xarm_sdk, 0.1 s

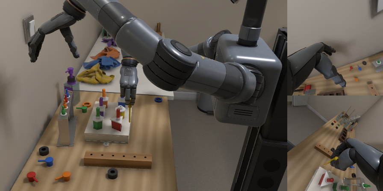R 440 -13 215, 1 1 -100, -11 99 1, 7, tips 17 34 123, 24 56 125, 6 58 125, -14 43 57. L 639 201 462, 1 0 -100, -94 -34 0, 96, tips 17 13 122, 29 -106 123, 6 -107 125, -18 -107 121. Base. Camera 278 961 764, 10 -88 -47, -99 -14 6
right.set_servo_cartesian([439.7, -12.6, 214.6, 179.7, 0.4, -173.8])
right.set_gripper_position(60)
right.move_thumb(16.5, 33.6, 123.3)
right.move_index(24.2, 55.6, 124.8)
right.move_middle(5.6, 58.0, 124.6)
right.move_ring(-13.5, 42.7, 56.6)
left.set_servo_cartesian([639.1, 200.5, 462.1, -179.8, -0.2, -70.0])
left.set_gripper_position(850)
left.move_thumb(16.9, 12.6, 122.0)
left.move_index(29.1, -106.0, 123.5)
left.move_middle(5.6, -106.9, 124.6)
left.move_ring(-18.0, -107.0, 121.0)
base.move(0.0, 0.0, 0.0)

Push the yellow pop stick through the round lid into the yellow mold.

right.set_servo_cartesian([467.4, -60.0, 223.6, 179.6, 0.1, -176.5])
right.set_gripper_position(0)
right.move_thumb(17.5, 42.1, 120.7)
right.move_index(24.3, 50.7, 122.7)
right.move_middle(5.6, 52.6, 122.2)
right.move_ring(-13.4, 42.3, 56.9)
left.set_servo_cartesian([638.9, 200.3, 462.1, -179.8, -0.2, -70.0])
